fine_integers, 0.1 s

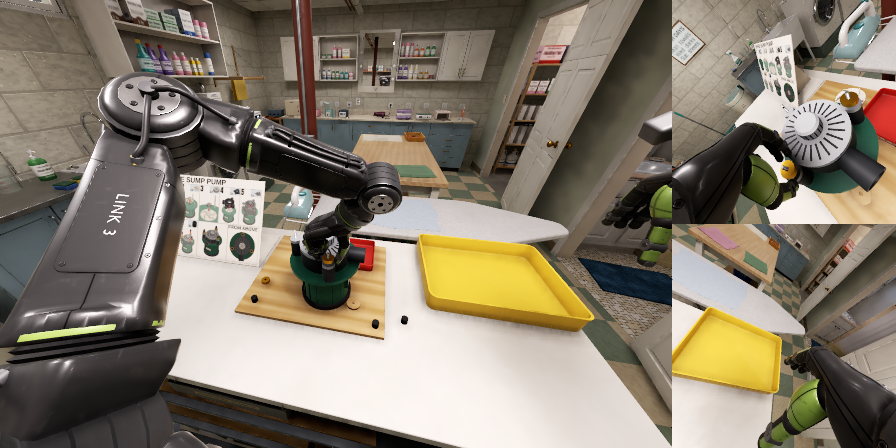R 578 -240 1208, -1 0 -100, 100 -4 -1, 96, tips 15 -12 123, 21 106 124, 4 106 125, -13 107 122, -28 104 102. L 438 238 1083, 0 1 -100, -1 -100 -1, 32, tips 15 -23 124, 24 -69 125, 6 -70 125, -10 -40 58, -22 -40 53. Base. Camera 103 40 1423, 74 39 -55, 47 -88 0
57783,-24040,120845,-22581,-21772,84,9600,1497,-1205,12306,2111,10564,12424,395,10633,12532,-1254,10668,12163,-2815,10436,10223,43791,23841,108263,-31339,79,62,3203,1474,-2286,12385,2401,-6943,12491,608,-7034,12483,-989,-4048,5849,-2170,-4000,5282,0,0,0

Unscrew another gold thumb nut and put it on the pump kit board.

57753,-24011,120874,-22590,-21783,97,9600,1492,-1200,12307,2112,10562,12425,393,10631,12533,-1256,10666,12164,-2816,10434,10224,43779,23870,108168,-30472,7405,118,3309,1482,-2209,12373,2400,-7018,12493,606,-7109,12474,-990,-4092,6247,-2106,-3940,5690,-12,-19,-2
